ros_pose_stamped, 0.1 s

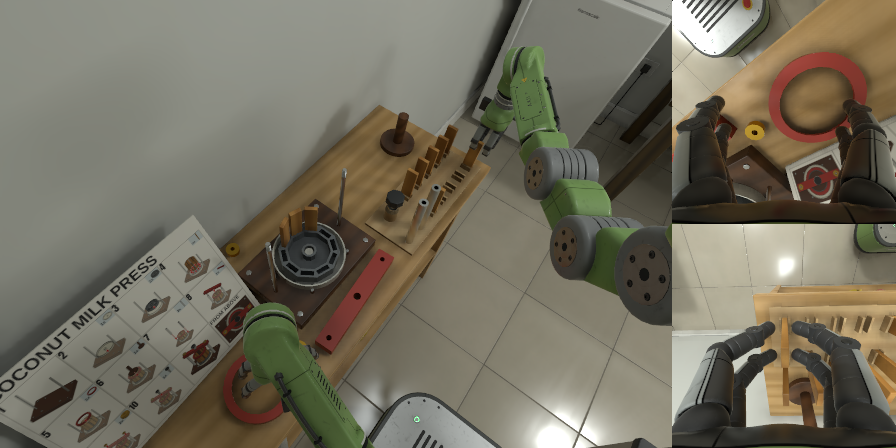R 429 -670 114, 0 -1 -100, 0 100 -1, 17, tips 19 -17 147, 18 17 146, -18 17 146, -18 -17 146. L 462 113 63, 0 0 -100, 58 81 0, 126, tips 18 74 147, 18 -74 146, -18 -74 147, -18 74 146. Base. Camera 293 222 928, 30 -45 -84, -78 -62 5
right_pose: {position: {x: 0.4295, y: -0.6704, z: 0.1138}, orientation: {x: 0.002, y: -1.000, z: 0.003, w: 0.001}}
right_gripper: {position: 0.0173}
right_thumb: {thumb_x: 0.0187, thumb_y: -0.0168, thumb_z: 0.1467}
right_index: {index_x: 0.0184, index_y: 0.0165, index_z: 0.1464}
right_middle: {middle_x: -0.0184, middle_y: 0.0167, middle_z: 0.1462}
right_ring: {ring_x: -0.0184, ring_y: -0.0167, ring_z: 0.1462}
left_pose: {position: {x: 0.4619, y: 0.1128, z: 0.0632}, orientation: {x: -0.307, y: -0.952, z: 0.001, w: 0.001}}
left_gripper: {position: 0.1261}
left_thumb: {thumb_x: 0.0183, thumb_y: 0.0738, thumb_z: 0.1466}
left_index: {index_x: 0.0184, index_y: -0.0743, index_z: 0.1463}
left_middle: {middle_x: -0.0184, middle_y: -0.0743, middle_z: 0.1467}
left_ring: {ring_x: -0.0184, ring_y: 0.0741, ring_z: 0.1463}
base: {forward: 0.0000, left: 0.0000, turn_left: 0.000}

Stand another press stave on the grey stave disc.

right_pose: {position: {x: 0.4293, y: -0.6690, z: 0.1143}, orientation: {x: 0.002, y: -1.000, z: 0.003, w: 0.001}}
right_thumb: {thumb_x: 0.0186, thumb_y: -0.0172, thumb_z: 0.1473}
right_index: {index_x: 0.0184, index_y: 0.0170, index_z: 0.1458}
right_middle: {middle_x: -0.0184, middle_y: 0.0166, middle_z: 0.1463}
right_ring: {ring_x: -0.0184, ring_y: -0.0166, ring_z: 0.1462}
left_pose: {position: {x: 0.4619, y: 0.1127, z: 0.0632}, orientation: {x: -0.307, y: -0.952, z: 0.001, w: 0.000}}
left_thumb: {thumb_x: 0.0183, thumb_y: 0.0741, thumb_z: 0.1467}
left_index: {index_x: 0.0184, index_y: -0.0743, index_z: 0.1462}
left_middle: {middle_x: -0.0184, middle_y: -0.0741, middle_z: 0.1461}
left_ring: {ring_x: -0.0184, ring_y: 0.0742, ring_z: 0.1462}
base: {forward: -0.0001, left: 0.0000, turn_left: 0.000}
